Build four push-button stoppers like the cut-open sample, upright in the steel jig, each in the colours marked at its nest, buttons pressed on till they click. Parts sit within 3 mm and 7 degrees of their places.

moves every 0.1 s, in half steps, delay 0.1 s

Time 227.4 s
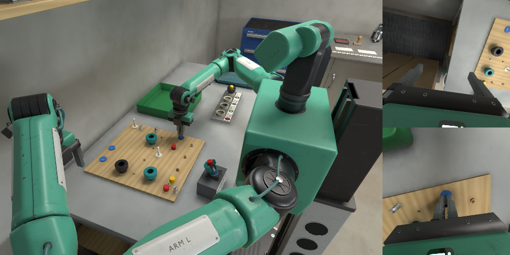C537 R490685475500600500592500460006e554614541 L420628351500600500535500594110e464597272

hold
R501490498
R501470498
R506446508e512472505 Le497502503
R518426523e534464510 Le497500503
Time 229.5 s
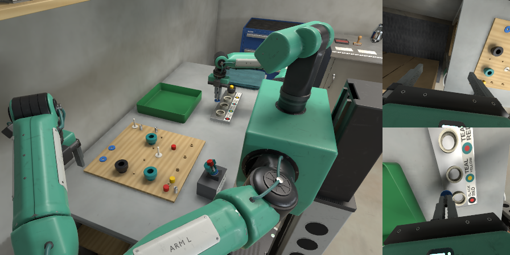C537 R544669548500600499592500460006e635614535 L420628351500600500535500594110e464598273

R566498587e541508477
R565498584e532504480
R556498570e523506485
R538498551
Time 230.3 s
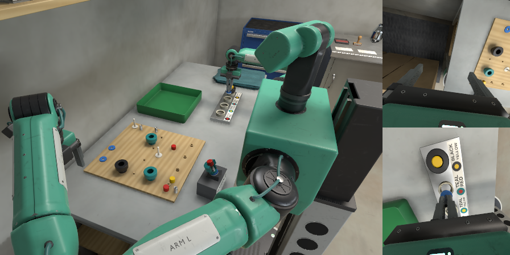C537 R558669567500600500592500460006e644616530 L420628351500600500535500594110e464598273

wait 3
R501498496
hold
R500498497
hold
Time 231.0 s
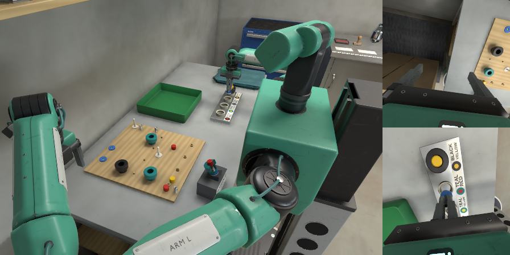C537 R558669567500600500592500460006e644616530 L420628351500600500535500594110e464598273

hold
R501514498
R501532498
R500544500
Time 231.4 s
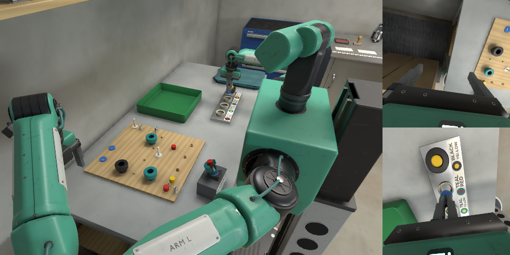C537 R557673567500600500592500460006e643615530 L420628351500600500535500594110e464598273

R501544498
R501536498
R501526498
R501518498
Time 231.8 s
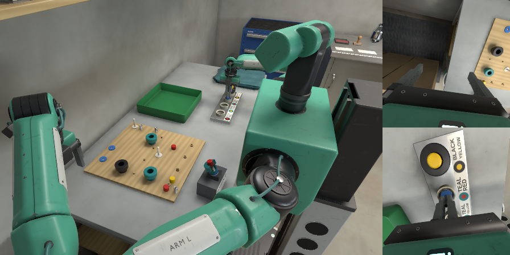C537 R557681567500600500592500460006e643614530 L420628351500600500535500594110e464598273

R501512498
hold
hold
hold
R500498497500500500540
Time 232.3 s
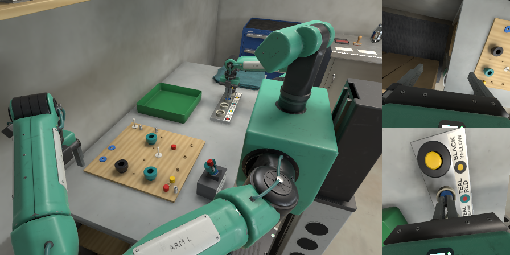C537 R557683567500600500592500460006e643614530 L420628351500600500535500594110e464598273

R500498497500500500540
R501498498500500500540
R501498498500500500530
hold
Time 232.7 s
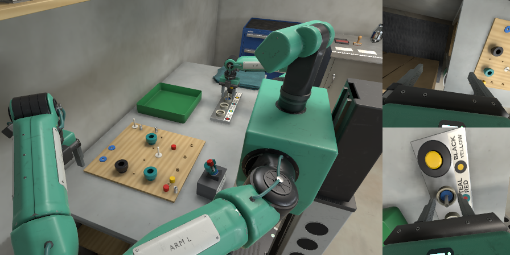C537 R557683567500600500592500460064e642614531 L420628351500600500535500594110e464598273

hold
R501486498e501508498
R501466498
R493454489
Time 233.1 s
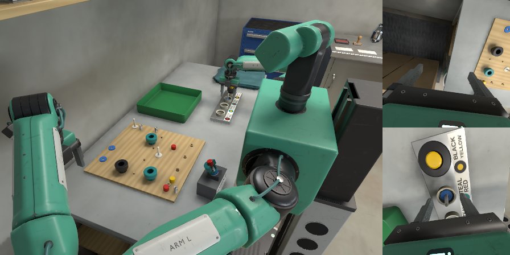C537 R557680567500600500592500460064e643615530 L420628351500600500535500594110e464597273

R479454475
R458464457
R436482436
R424496423
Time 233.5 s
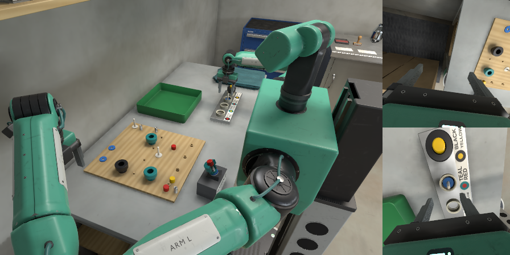C537 R549673558500600500592500460064e639614533 L420628351500600500535500594110e464598273

R420498417
R419498416
R419498416
R419498416
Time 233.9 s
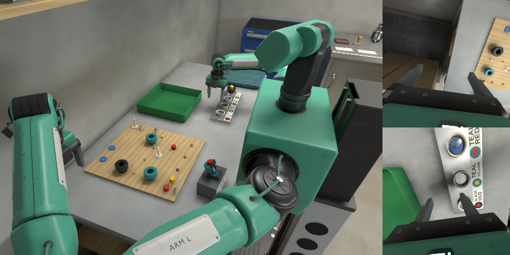C537 R532673541501600500592499460064e625613540 L420628351500600500535500594110e464598273

R419498416
R419498416
R420498417e395488522 Le499502502
R419498416
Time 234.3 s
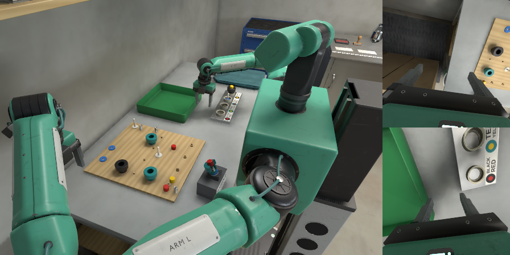C537 R514673524501600500592499460064e605611545 L420628351500600500535500594110e464598273

R419498419502500501500
R419500419
R419500419
R419498416e377488488
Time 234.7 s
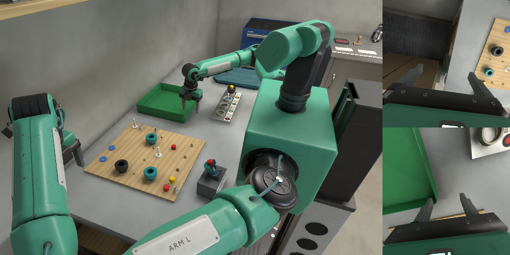C537 R497673506501600500592500460064e580610547 L420628351500600500535500594110e464598273

R420500417
R419498419
R419500419
R418498418
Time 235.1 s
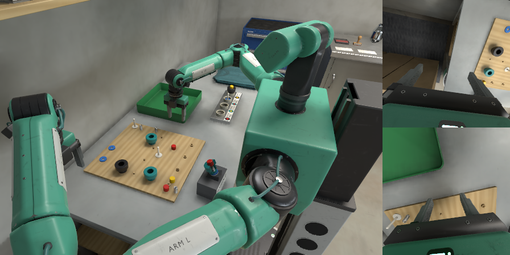C537 R479673489501600500592499460064e556608541 L420628351500600500535500594110e464598273

R420498417
R422498419e395496448
R421498420e400496442 Le499498502
R433498433e419500447
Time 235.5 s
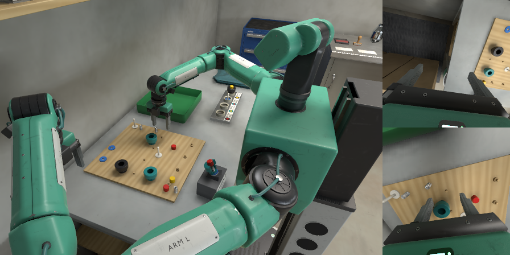C537 R462673472501600500592499460064e533607531 L420628351500600500535500594110e464596272

R453502453e444508461
R473494472e467500475 Le497502503
hold
hold
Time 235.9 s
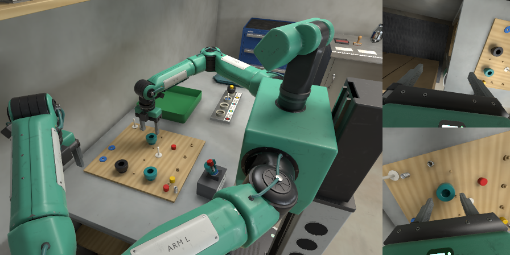C537 R455674464501600500592499460064e526608525 L420629351500600500535500594110e464598272

R500496503
R502500501
R502508501
R500524503
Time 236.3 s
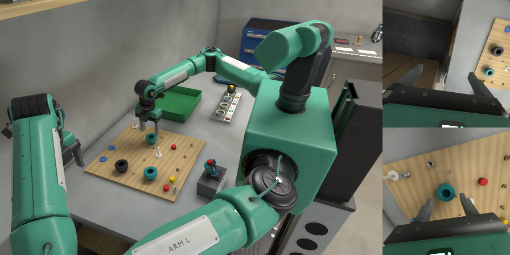C537 R455674465500600500592500460064e526608525 L420628351500600500535500594110e464598272

R500538503
R502544501
R504538501
R503524500
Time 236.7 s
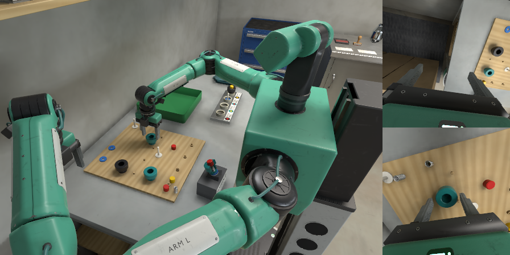C537 R455683465500600500592499460064e525613525 L420628351500600500535500594110e464598272

R502512501
hold
hold
R503498500
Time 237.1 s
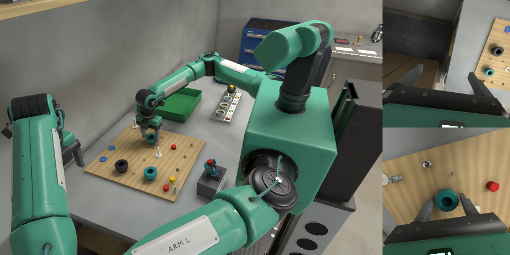C537 R455684465500600500592500460064e525613525 L420628351500600500535500594110e464598272

hold
hold
hold
R503498503
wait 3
R503498500500500500480
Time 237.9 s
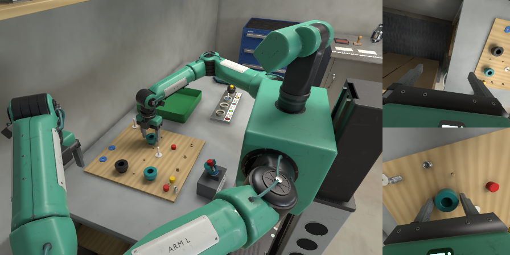C537 R455684465500600500592500460064e525613525 L420628351500600500535500594110e464598272

hold
hold
hold
R502488501
R502466501
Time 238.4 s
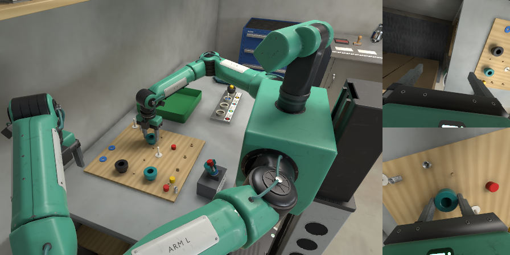C537 R455684465500600500592499460052e526613525 L420628351500600500535500594110e464598272

R511440509
R525418523
R545420543
R565446563e572472545
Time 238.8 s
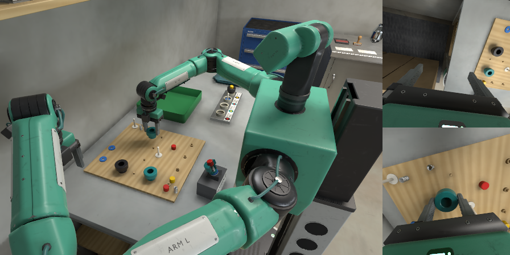C537 R458671468500600500592500460052e532607530 L420628351500600500535500594110e464598272

R581474578
R585490582
R587498583
R585498582
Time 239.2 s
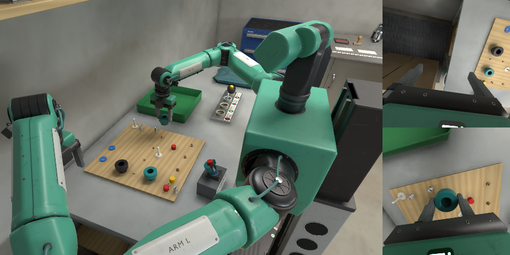C537 R476666487500600500592500460052e553606540 L420628351500600500535500594110e464598272

R585498582
R585498582e610506525
R585500582e611504517
R586500581e612506510
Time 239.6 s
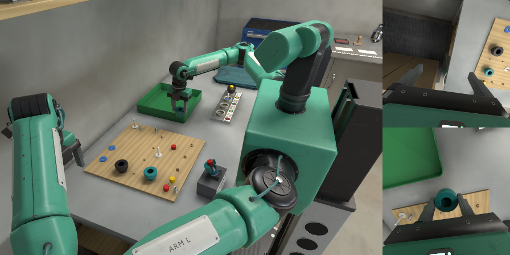C537 R492666502500600500592500460052e578607546 L420628351500600500535500594110e464598272

R585500579
R584498581
R584498581
R584498581
